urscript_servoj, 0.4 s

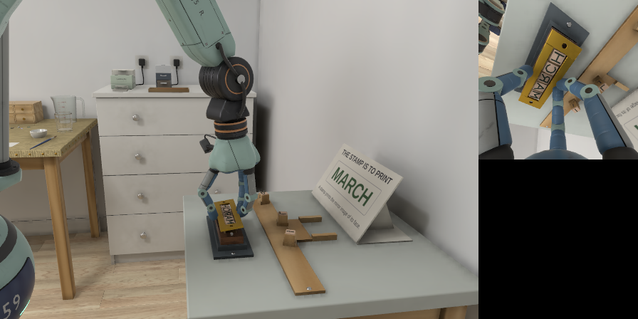R joints -28 23 118 -12 25 24, 379 215 57, 11 5 -99, 96 25 11, 25, tips 0 -50 146, 5 3 146, -5 3 146. Torso joints 239. Base. Camera 428 -441 351, -7 96 -28, 100 8 2
servoj([-0.4955, 0.3957, 2.0604, -0.2111, 0.4322, 0.4126])
rq_move(211)
set_thumb([0.000, -0.050, 0.146])
set_index([0.005, 0.003, 0.146])
set_middle([-0.005, 0.003, 0.146])
set_torso([0.239])
set_base([0.000, 0.000, 0.0000])

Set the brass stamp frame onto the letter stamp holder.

servoj([-0.4850, 0.4346, 1.9900, -0.1331, 0.5327, 0.3324])
rq_move(197)
set_thumb([0.000, -0.027, 0.142])
set_index([-0.020, -0.012, 0.125])
set_middle([0.019, -0.011, 0.126])
